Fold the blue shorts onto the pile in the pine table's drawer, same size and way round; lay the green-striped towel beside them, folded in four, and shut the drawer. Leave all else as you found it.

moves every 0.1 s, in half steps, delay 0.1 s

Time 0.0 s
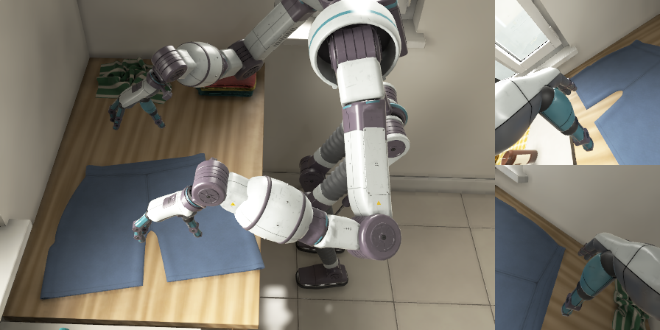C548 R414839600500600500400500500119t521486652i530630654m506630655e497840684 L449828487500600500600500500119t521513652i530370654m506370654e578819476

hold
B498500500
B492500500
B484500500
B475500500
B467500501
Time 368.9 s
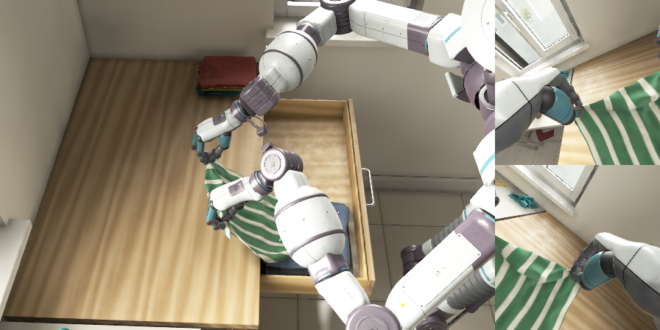C548 R473827554486599500402486488000t524552651i532570655m506565652e571768654 L483827498486599500596514526000t522447651i528429654m506435652e567804403

R499414506500504509500e501468510 L485414506498508508500e478464499
R496416507500504509500 L484416505500508509500e477464501
R494414506500504509500 L481414505500508509500e477462504
R489414508499504506500 L477414505498508508500e477460505
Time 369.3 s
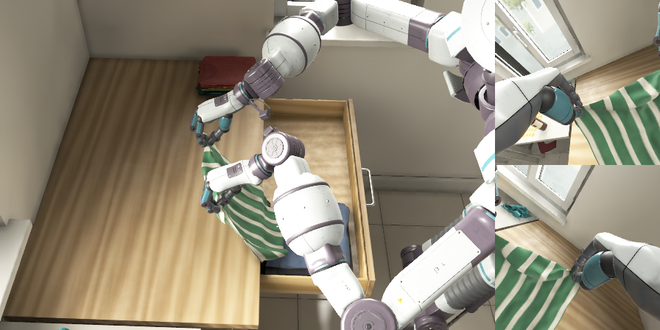C548 R472810555480598500402480491000t524552651i532570655m506565652e572762656 L480810499480598500596520520000t522447651i528429654m506435652e563797403

R486414508501504507500 L473414508498508508500e475460509
R483418511500504509500 L470418509498508508500e475460509
R479418509500504509500 L466418508500508509500e475460509
R474422511498504508500 L461420508500508509500
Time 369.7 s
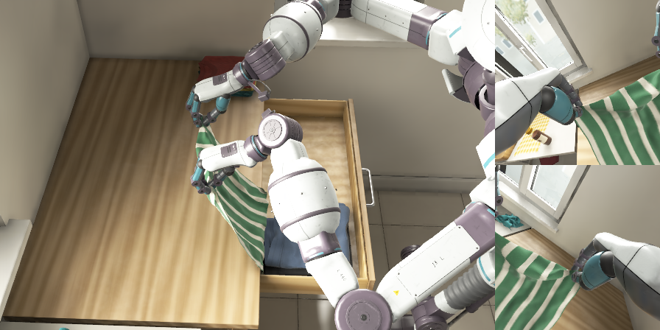C548 R469793557474597500404474494000t524552651i532570655m506565652e572756657 L475793500475597500596525515000t522447651i528429654m506435652e558789404

R467424509498504508500 L457424508498508508500
R463430509500504509500 L451430510497508510500
R458434509500504509500 L447434509497508510500
R456444510500504509500e484478487 L442444509498508508500e480464516
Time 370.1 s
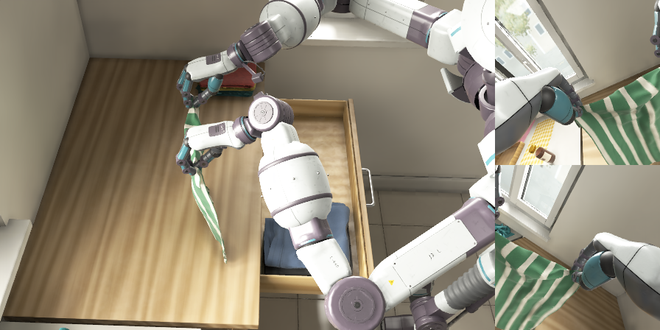C548 R463777559469595500405469497000t524552651i532570655m506565652e570751655 L466777502469595500595531509000t522447651i528429654m507435652e552781407

R451450510498504508500e485478485 L440450510498508508500e481466517
R447458509498504508500 L436458508500506509500e483472518
R444468510499504506500t501527488 L436468508500506509500e484480521
R445478509501504507500 L436478508498506508500e485484519
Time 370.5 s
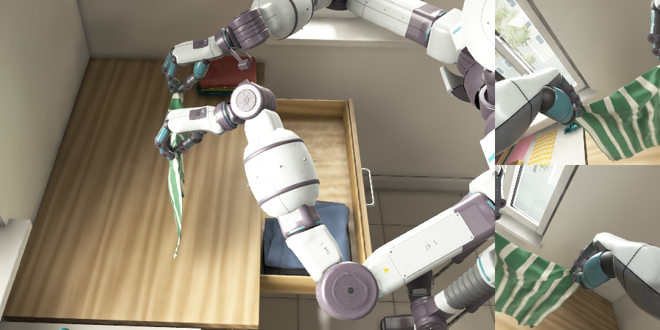C548 R453766561464593500407464500000t524552651i532570655m506565652e566747652 L454767504465594500593535503000t522447651i528430654m507435652e548774411

R448484508500502509500 L437486506498506508500e487488520
R450492507498502508500m500494497 L441492504498504508500m500505498e490490518
R455494507499502506500 L447496505499504506500
R460496506499502506500 L454498504499504506500
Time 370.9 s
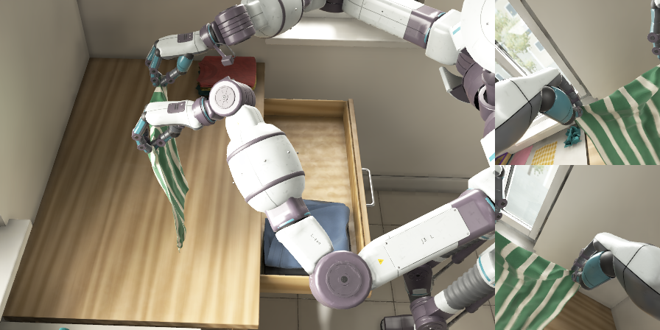C548 R442763562460592500408460502000t524552651i532570655m506565652e563747648 L441763505461592500592539500000t522447651i528430654m506435652e545771416

R467502502500502504500 L460502503499504506500
R479502500 L476504503
hold
hold
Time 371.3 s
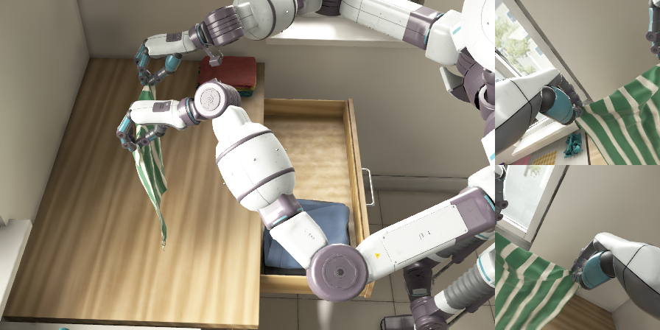C548 R435763563458591500409458503000t524552651i532570655m506565652e560748645 L433763506458591500591542497000t522447651i528430654m506435652e544770419

L503498499
hold
hold
hold
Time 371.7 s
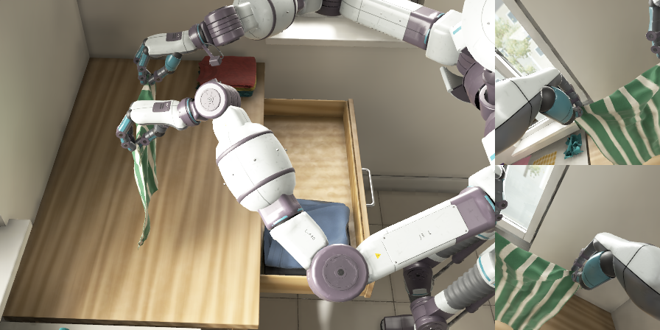C548 R435763563458591500409458503000t524552651i532570655m506565652e560748645 L433763506457590500590543497000t522447651i528430654m506435652e544771418

hold
hold
hold
hold
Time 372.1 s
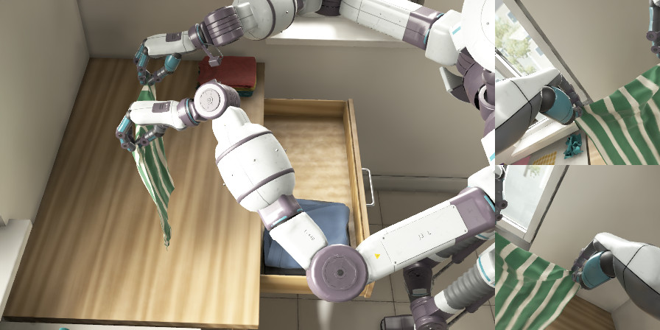C548 R435763563458591500409458503000t524552651i532570655m506565652e560748645 L433763506457591500590543497000t522447651i528430654m506435652e544771418

hold
hold
hold
hold
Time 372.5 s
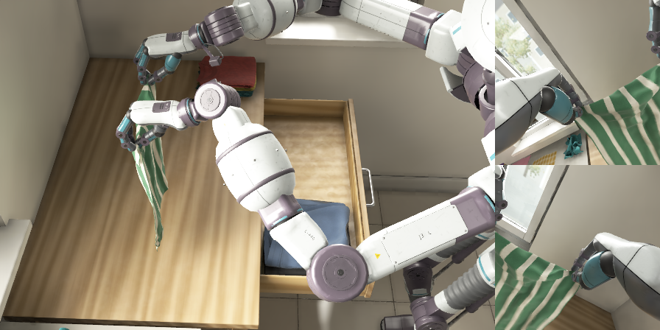C548 R435763563458591500409458503000t524552651i532570655m506565652e560748645 L433763506457590500590543497000t522447651i528430654m506435652e544771418

hold
R496510500 L497510501
R493522501 L493522501501500498500
R490532501499500497500 L491532500
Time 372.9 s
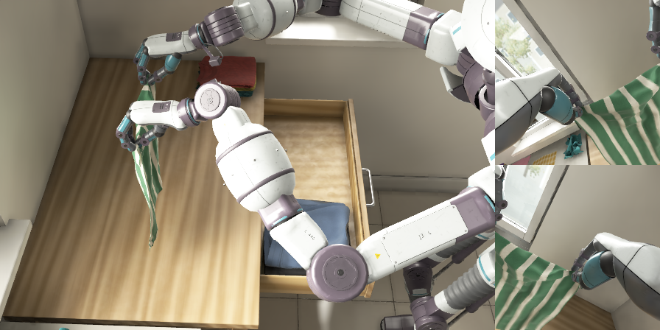C548 R435763563458591500409458503000t524552651i532570655m506565652e560748645 L433763506457590500590543497000t522447651i528430654m506435652e544771418

R490532501 L491532500
R494534499e498508499 L494534499499500497500
R499536497 L498536499e504512497
R507536499501500498500 L504538500e507512492
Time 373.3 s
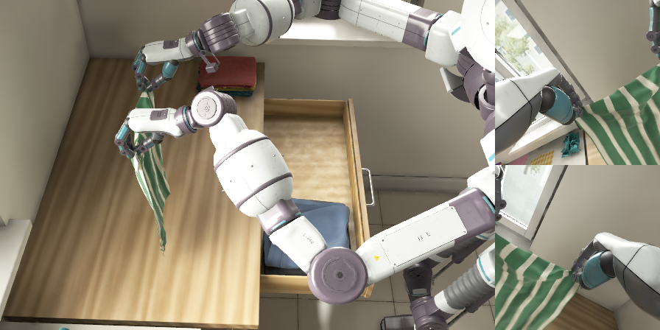C548 R433770563459591500409459503000t524552651i532570655m506565652e560751645 L431770506459591500591541497000t522447651i528430654m506435652e544774419

R513536501 L513536501500500500500
R522540501499500497500 L522542501499500497500
R530542500499500497500 L530542500500500496500
R537538500499500497500 L537538500
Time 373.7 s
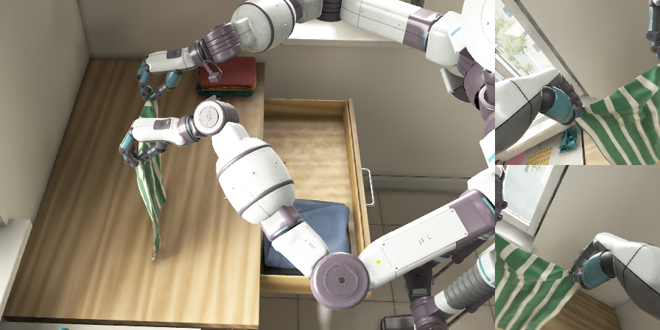C548 R435777563460592500408460503000t524552651i532570655m506565652e561753646 L434778506460592500592540497000t522447651i528430654m506435652e546778417

R542538498500500496500 L542538498499500497500
R546538500 L547536498499500497500
R546534500 L547534501500500496500
R546534500499500497500e521508521 L547534501e516518479
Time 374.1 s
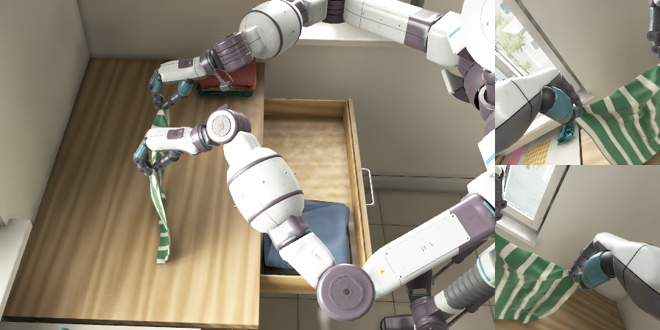C548 R444785563462592500408462503000t524552651i532570655m506565652e565757650 L442785506461592500592539497000t522447651i528430654m506435652e550783414

R547536501500500496500e521504521 L547534501500500496500e517514477
R548534499500500496500 L548534499
R551532498500500496500 L550532500500500496500
R551532498500500496500 L551534498498500495500
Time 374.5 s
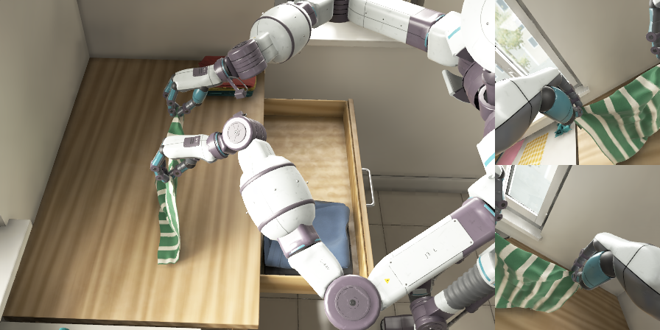C548 R453792563463593500407463503000t524552651i532570655m506565652e570759654 L452792506463593500593537497000t522447651i528430654m506435652e553787409

R551532498500500496500 L550532500
R550534500500500496500 L550532500500500496500
R550534500500500496500e523506517 L550534500500500496500e519516483
R551534498500500496500e523504517 L550532500500500496500e519514483
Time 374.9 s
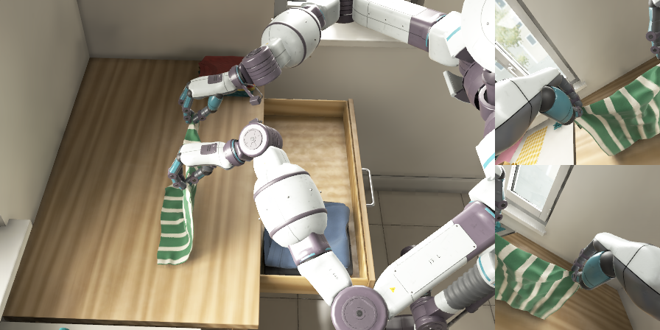C548 R464799563466594500406466503000t524552651i532570655m506565652e574762658 L462799506466594500594534497000t522447651i528430654m506435652e558792406

R550530500500500496500e523504517 L550534500e519514483
R550534500e521510516 L552534501500500496500
R550536500500500496500e522512514 L550534500
R548534499e520510513 L548534499498500495500
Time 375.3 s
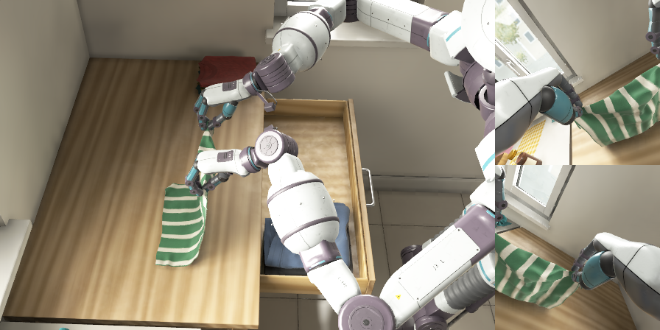C548 R474805563468595500405468503000t524552651i532570655m506565652e579764661 L472805506467595500594533497000t522447651i528430654m506435652e562795402

R546530500500500496500 L546532500
R544536499 L546534500500500496500
R544534499500500496500 L543532501
R541532500 L539530499499500497500
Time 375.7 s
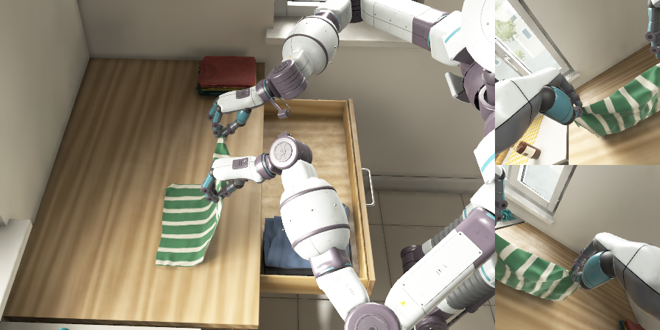C548 R484812563470595500405470503000t524552651i532570655m506565652e583766664 L482812506470595500595530497000t522447651i528430654m506435652e566799400

R539530499499500497500 L539532499
R537530500499500497500 L537530500500500496500
R534528500500500496500 L536530501500500496500e514510492
R534530500 L532528500
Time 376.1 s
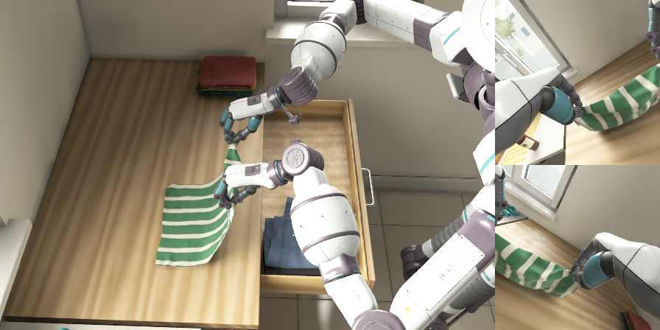C548 R492818563471596500404471503000t524552651i532570655m506565652e587769666 L490818506471596500596529497000t522447651i528430654m506435652e570803398

R530526499e511502506 L530526500499500497500
R528524499501500498500 L530524500
R525520500 L525520500499500497500
R525520500499500497500 L523520499
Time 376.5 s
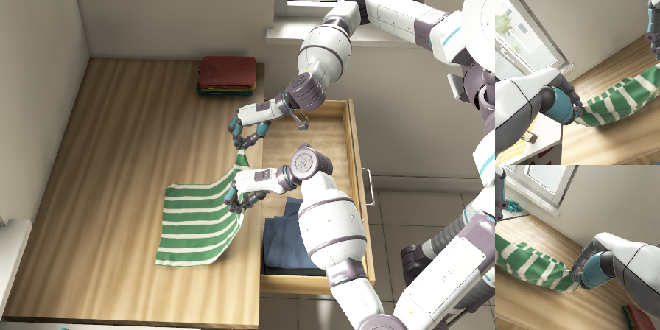C548 R498823563473596500404473503000t524552651i532570655m506565652e589770667 L496824506473596500596527497000t522447651i528430654m506435652e572805397

R521518500499500497500 L521516500
L513510501
R504504500
hold
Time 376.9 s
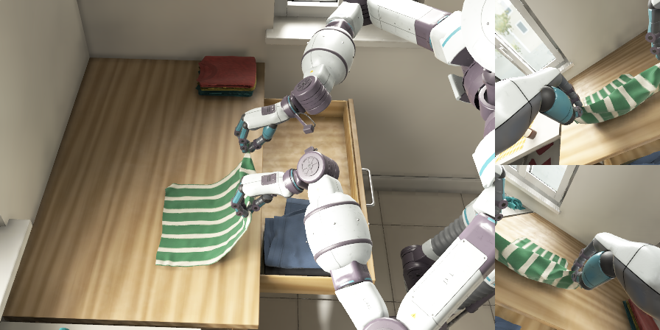C548 R502827563474597500403474503000t524552651i532570655m506565652e591771668 L500827506474596500596526497000t522447651i528430654m506435652e574807396

hold
hold
L500500500
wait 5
R496506498 L496506498
R492512498501500503500 L492512498
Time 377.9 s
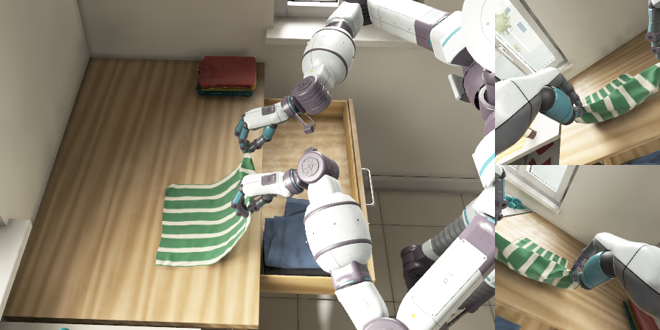C548 R502827563474597500403474503000t524552651i532570655m506565652e591771668 L500827506474596500596526497000t522447651i528430654m506435652e574807396

R489518496 L489518496501500503500
R487520495500500504500 L486520497
R482520495 L485522494500500504500
R482522495500500504500 L482522495
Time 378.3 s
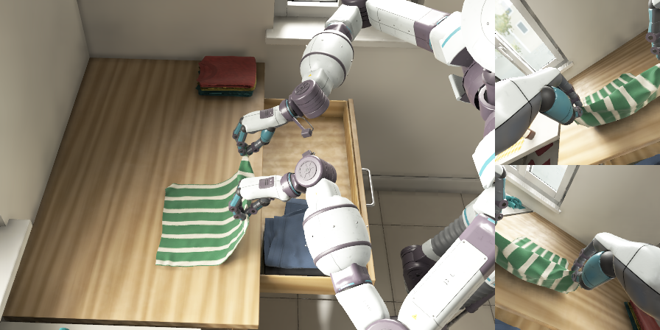C548 R500830563473596500404473503000t524552651i532570655m506565652e590773667 L498830505473596500596527497000t522447651i528430654m506435652e576808396

R478522495500500504500 L478522495500500504500e505500496
R477524496500500504500 L475522495500500504500
R471520498500500504500 L472520496500500504500
R470520497500500504500e488508489 L470520497500500504500
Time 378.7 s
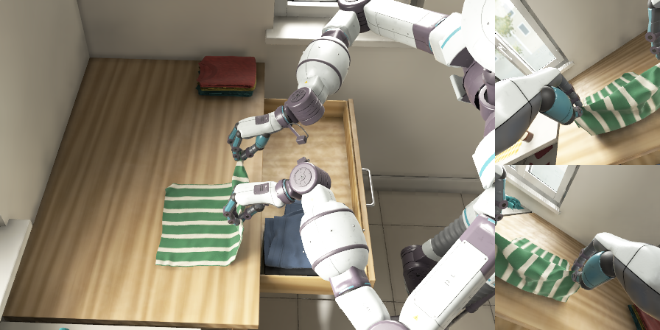C548 R496834562470595500405470503000t524552651i532570655m506565652e588776665 L494834504470595500595530497000t522447651i528430654m506435652e577809395

R466516500500500504500e485506490 L466516500502500505500
R464516499500500504500e488508489 L464516499502500505500
R463518500500500504500e488512489 L464518499502500505500
R462512499501500507500e489510487 L462512499501500507500
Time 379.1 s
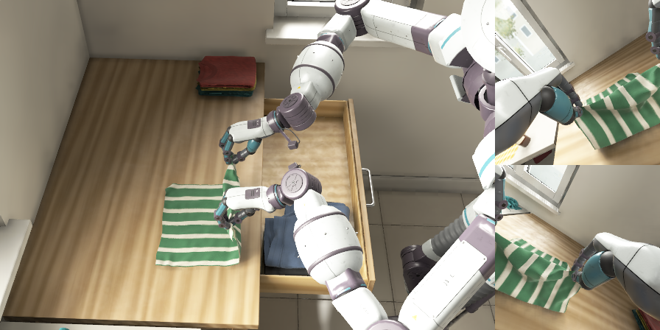C548 R489838561468595500405468503000t524552651i532570655m506565652e586778663 L487839504468595500595532497000t522447651i528430654m506435652e576810396

R465518501499500506500e489512487 L465518501
R465514501499500506500 L463514500499500506500
R467518502500500504500 L466518500
R466518500502500505500 L468518500500500504500
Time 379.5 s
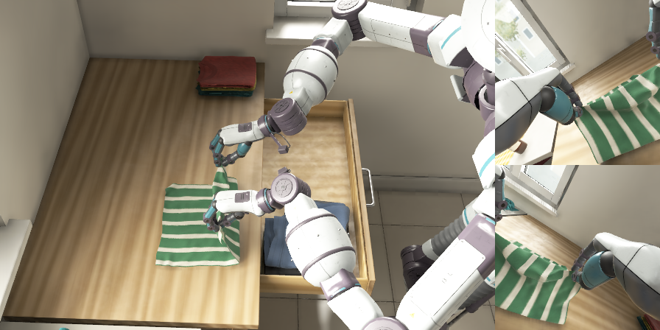C548 R481841561464593500407464503000t524552651i532570655m506565652e583780660 L480841504464593500593536497000t522447651i528430654m506435652e575811398

R468518500502500505500 L468516500502502505500
R470518500500500504500 L470518500501500507500e497502505
R472516501500500504500 L473518499
R475516500500500504500 L475516500500500504500
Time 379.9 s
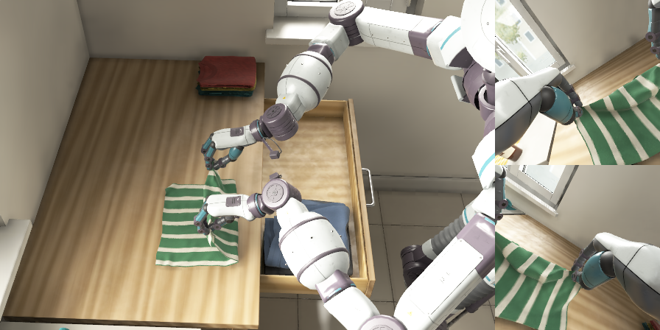C548 R475845561461592500408461503000t524552651i532570655m506565652e581783657 L473845504461592500592539497000t522447651i528430654m506435652e575812400

R478516499500500504500 L478516499
R479514500500500504500 L479514500500500504500
R482512499e493504492 L481510501
R486512501499500502500e494502494 L484510500501500503500
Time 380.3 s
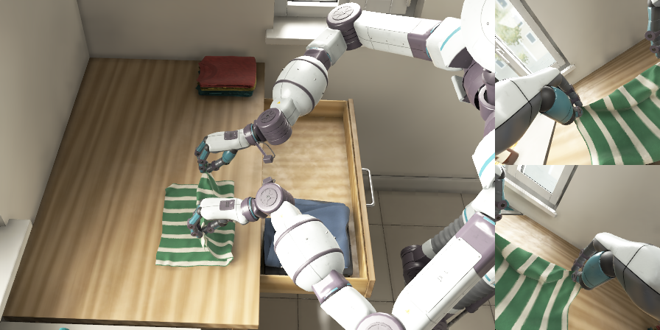C548 R470848561459591500409459503000t524552651i532570655m506565652e580785655 L468848504459591500591541497000t522447651i528430654m506435652e574812402

Re495500497 L491506500
R497504501499500502500
hold
R500498500
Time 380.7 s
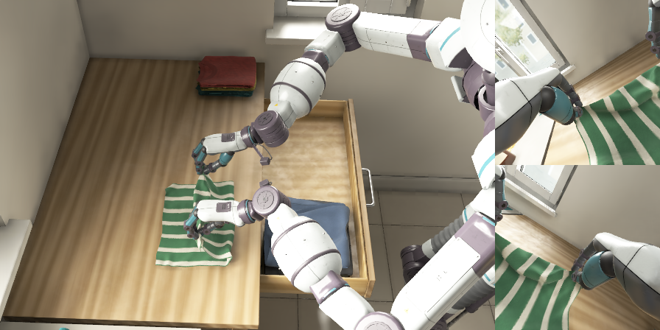C548 R468850561458591500409458503000t524552651i532570655m506565652e579786654 L466850504458591500591542497000t522447651i528430654m506435652e574813403

hold
hold
hold
hold
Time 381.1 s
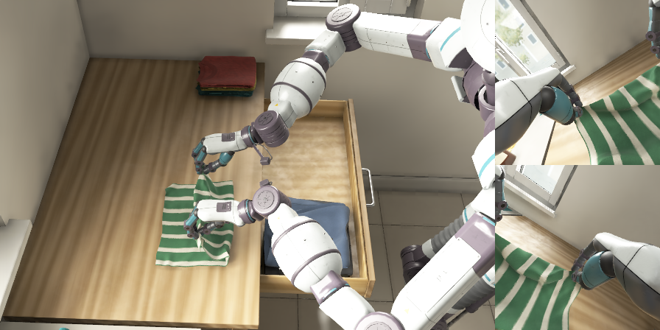C548 R468849561458591500409458503000t524552651i532570655m506565652e579786654 L466849504458591500591542497000t522447651i528430654m506435652e574813403

hold
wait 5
R507494499 L507494499
R514486499 L514486499
R522478501 L522478501
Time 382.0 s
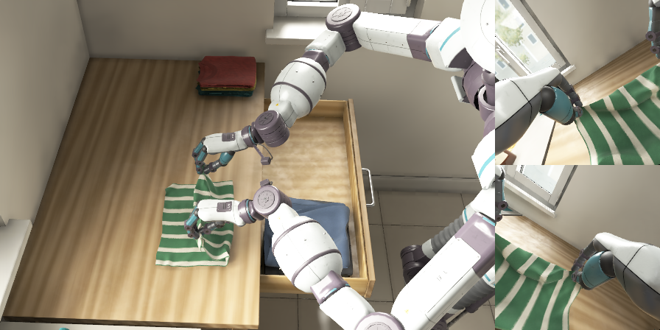C548 R468849561458591500409458503000t524552651i532570655m506565652e579786655 L467849504458591500591542497000t522447651i528430654m506435652e574813403

R525476500 L526476503
R530474500 L530474500e504490489
R531472501 L532472500e503488486
R534468500 L533468498e503488486
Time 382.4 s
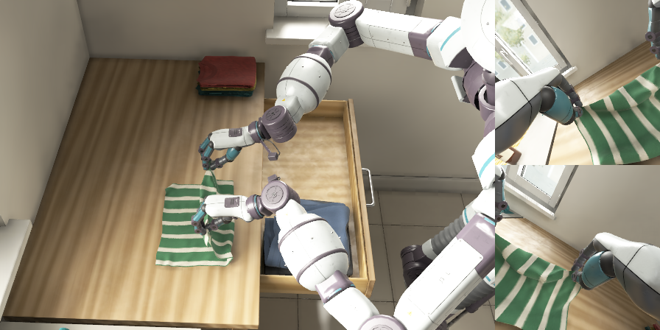C548 R474844561457591500410458503000t524552651i532570655m506565652e582784657 L472844504458591500591542497000t522447651i528430654m506435652e575813400

R537470500 L537470500e505494487
R537466500 L537464500e504492489
R538466498 L538466501e504492489
R539468499 L538470501e504494489
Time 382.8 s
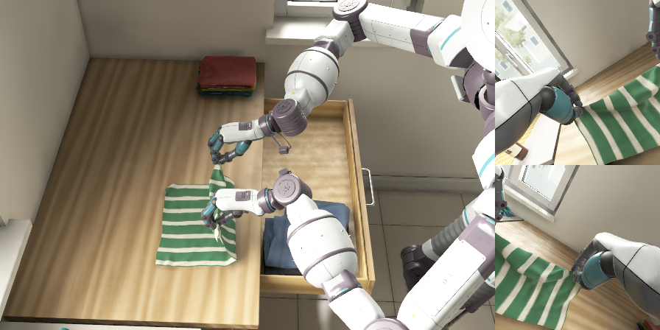C548 R481837561457590499410457503000t524552651i532570655m506565652e585781661 L479837504458591500591542497000t522447651i528430654m506435652e576811397

R541472500 L541474500e504496489
R541478500 L541478500e506498489
R539484499 L540484502e508500490
R538492501 L537492502e510502494
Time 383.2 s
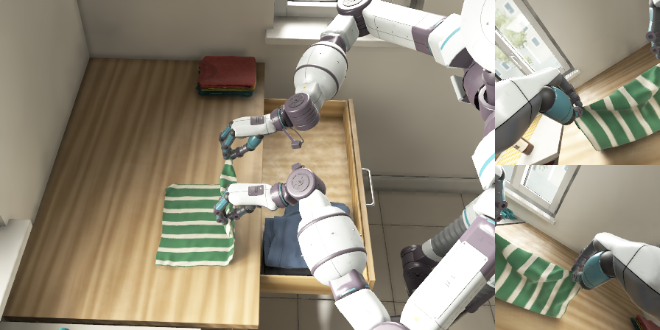C548 R489832561457590499410457503000t524552651i532570655m506565652e588779664 L488832504458591500591542497000t522447651i528430654m506435652e578810395

R537498500 L536498501e510504494
R531502501 L532502500e510506494
R524504502 L527504501e507506495
R511508501 L511508501
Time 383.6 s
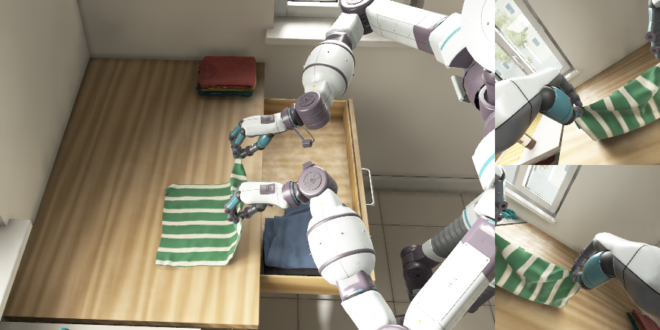C548 R496831561457590500410457503000t524552651i532570655m506565652e591778666 L495832504458591500591542497000t522447651i528430654m506435652e580811394

R496512500 L495512502499500502500
R485518498 L484518500
R482520499502500501500 L479518500
R479522500501500503500 L478520499
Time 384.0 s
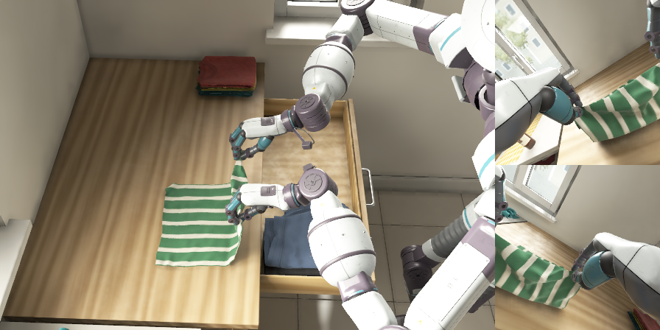C548 R496834561458591500409458503000t524552651i532570655m506565652e591779666 L494834504457590500590543497000t522447651i528430654m506435652e580812394

R477522501e490506492 L478520499501500503500
R475520500e489504491 L475522500
R470522500501500503500e488508489 L473524499501500503500
R468522500 L469524499
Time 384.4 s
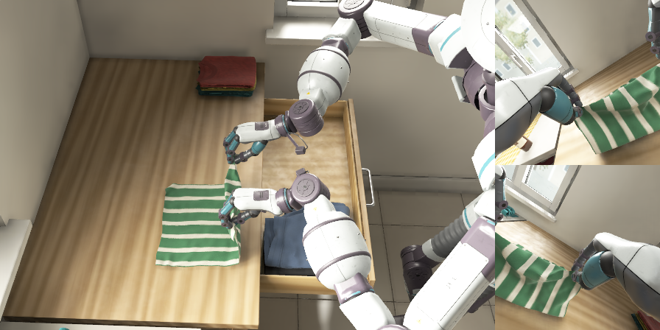C548 R491838561456590500410457503000t524552651i532570655m506565652e589781664 L489838504456590500590544497000t522447651i528430654m506435652e580813395

R467524502501500503500 L468524500501500503500
R465522501 L465524501e493502508
R466524500498500504500 L465524501500500504500
R466524500 L466524500
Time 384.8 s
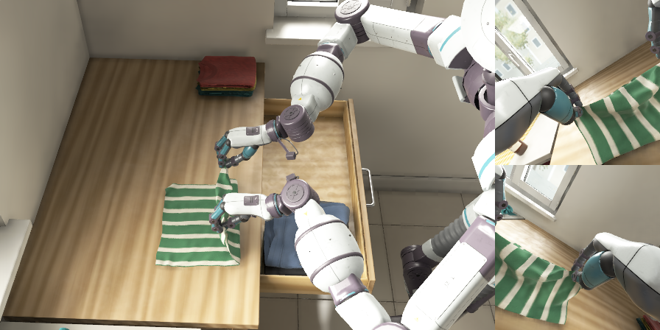C548 R484843562455589500411455503000t524552651i532570655m506565652e587783661 L482843504455589500589545497000t522447651i528430654m506435652e580814397

R466526500500500504500 L466526500
R466526500e485510485 L466526500501500503500
R468528500 L468526500
R467526502501500503500 L470528500501502503500
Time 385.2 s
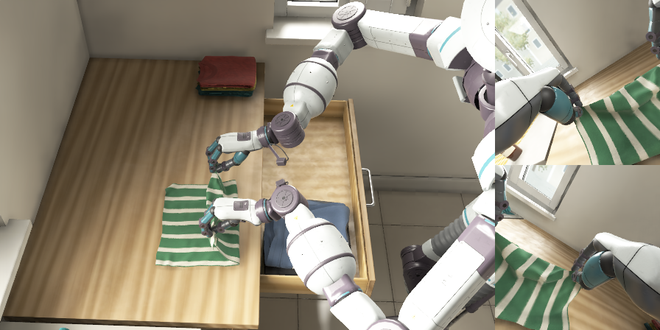C548 R477848561453588500412453503000t524552651i532570655m506565652e585786658 L475848504453588500588547497000t522447651i528430654m506435652e579815399

R470526500 L469526499500502504500e494502511
R472526501498500504500 L471528498
R472524501 L472524501
R474526502501500503500 L475526500
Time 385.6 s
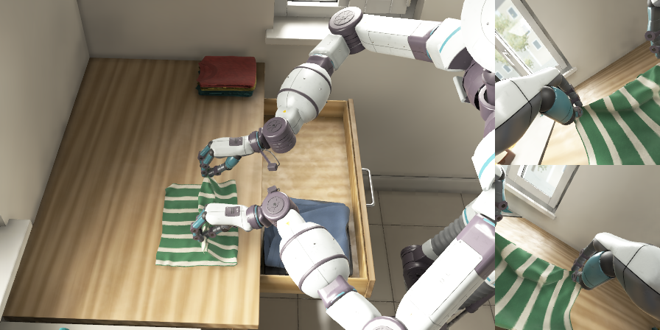C548 R471853561452588499412452503000t524552651i532570655m506565652e582789655 L469854504452588500588548497000t522447651i528430654m506435652e578816401

R478524499501500503500 L477522501501500503500
R479522500 L479522500
R481518501e491506488 L482520499
R484516500e490504490 L484516500499500502500
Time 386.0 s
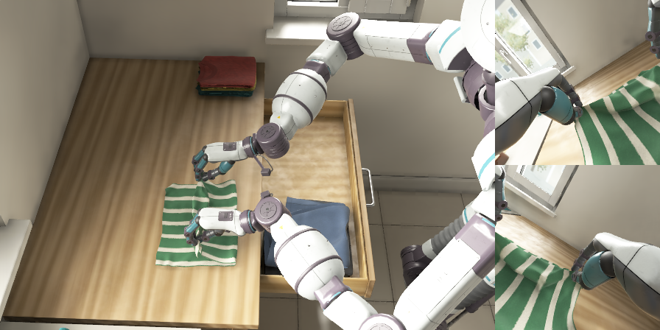C548 R466858561451587500413451503000t524552651i532570655m506565652e581792652 L464858504451587500587549497000t522447651i528430654m506435652e577818404

R487516499501500503500e493506492 L487514499
L493508501
L496502500501500503500
R499498502
